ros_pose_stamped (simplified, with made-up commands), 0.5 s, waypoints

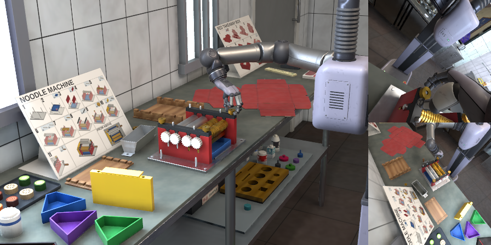R 424 -19 136, 0 0 -100, -95 32 0, 28, tips 12 19 104, 20 59 105, 5 60 105, -9 34 55. Base. Camera -261 1503 714, 47 -81 -35, -87 -49 -3
pose: {position: {x: 0.4245, y: -0.0186, z: 0.1360}, orientation: {x: 0.583, y: -0.812, z: 0.000, w: 0.002}}
gripper: {position: 0.0283}
thumb: {thumb_x: 0.0122, thumb_y: 0.0187, thumb_z: 0.1045}
index: {index_x: 0.0202, index_y: 0.0594, index_z: 0.1051}
middle: {middle_x: 0.0048, middle_y: 0.0598, middle_z: 0.1054}
ring: {ring_x: -0.0086, ring_y: 0.0337, ring_z: 0.0549}
base: {forward: 0.0000, left: 0.0000, turn_left: 0.000}

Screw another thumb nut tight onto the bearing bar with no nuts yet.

pose: {position: {x: 0.4243, y: -0.0190, z: 0.1355}, orientation: {x: 0.532, y: -0.847, z: -0.001, w: 0.003}}
gripper: {position: 0.0175}
thumb: {thumb_x: 0.0122, thumb_y: 0.0237, thumb_z: 0.1045}
index: {index_x: 0.0202, index_y: 0.0554, index_z: 0.1050}
middle: {middle_x: 0.0048, middle_y: 0.0557, middle_z: 0.1046}
ring: {ring_x: -0.0086, ring_y: 0.0336, ring_z: 0.0553}
